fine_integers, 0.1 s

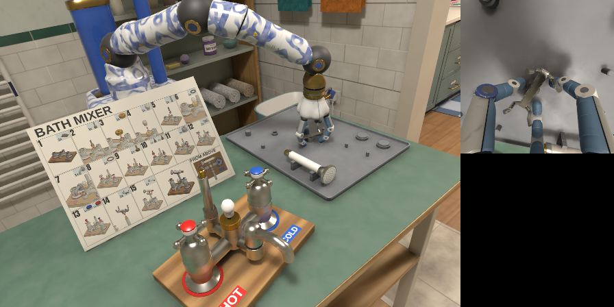R 506 384 22, -11 5 -99, 91 -41 -13, 46, tips 0 -31 147, 27 15 147, -28 16 146. Base. Camera 1070 -242 498, -74 43 -52, 56 81 -13
50616,38428,2207,-25460,-16478,998,4617,0,-3066,14672,2677,1508,14661,-2761,1591,14635,0,0,0

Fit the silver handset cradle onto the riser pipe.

50609,38425,2187,-25453,-16477,1012,3858,0,-2578,14672,2233,1315,14661,-2368,1395,14635,1,17,-1
